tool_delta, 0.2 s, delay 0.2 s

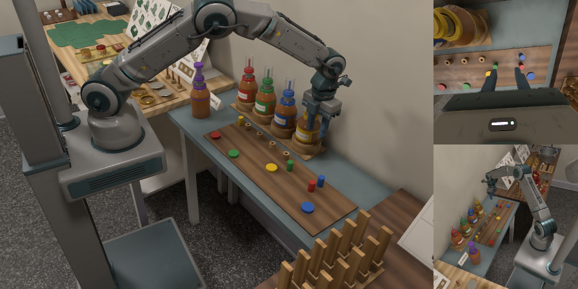R 302 623 871, 1 100 0, 55 0 -83, 39. Base. Camera 816, -1 61 79, 100 2 0

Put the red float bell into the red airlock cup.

R453552572500500500500 B500500500
